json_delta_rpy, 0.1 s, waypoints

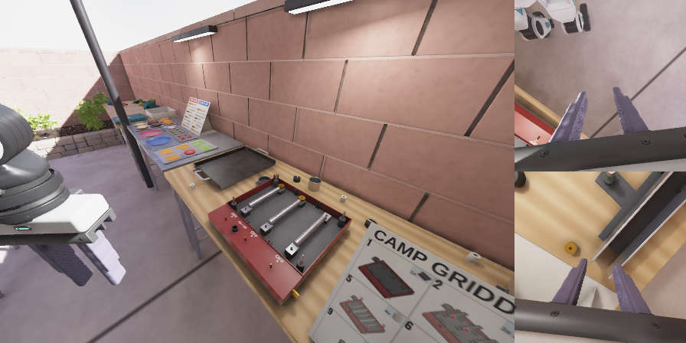R 228 -511 940, -1 0 -100, -42 -91 0, 47. L 331 270 1065, 0 0 -100, 0 100 0, 47. Base. Camera 160 -3 1380, 85 -3 -52, -3 -100 0

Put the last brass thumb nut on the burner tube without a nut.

{"right": {"position": {"x": 16.8, "y": 22.7, "z": -4.6}, "rotation": {"roll": -0.1, "pitch": -0.5, "yaw": 9.0}}, "left": {"position": {"x": 0.2, "y": 0.0, "z": -1.2}, "rotation": {"roll": 0.1, "pitch": 0.0, "yaw": -0.1}}}
